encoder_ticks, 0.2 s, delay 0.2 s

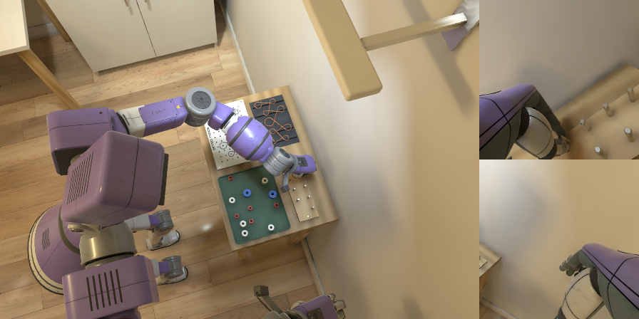R joints 21 117 20 111 102 -61 32, 473 -339 402, 0 0 -100, 100 0 0, 96, tips 15 -12 123, 21 106 124, 4 106 125, -13 107 122. L joints 96 18 -93 68 40 -56 68, 649 48 39, 1 0 -100, -100 -1 -1, 0, tips 15 -35 125, 16 -55 126, 6 -43 74, -10 -40 66. Torso joints 433. Base. Camera 333 -258 1298, 9 32 -94, 96 -27 0
2289,3381,2281,3309,3208,1354,2413,96,15,-12,123,21,106,124,4,106,125,-13,107,122,3145,2256,991,2825,2506,1409,2824,0,15,-35,125,16,-55,126,6,-43,74,-10,-40,66,433,0,0,2048

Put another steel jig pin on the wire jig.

2289,3381,2281,3309,3208,1354,2414,96,15,-12,123,21,106,124,4,106,125,-13,107,122,3168,2281,1006,2875,2521,1372,2817,1,16,-47,121,18,-44,122,6,-43,68,-10,-40,61,433,0,0,2048
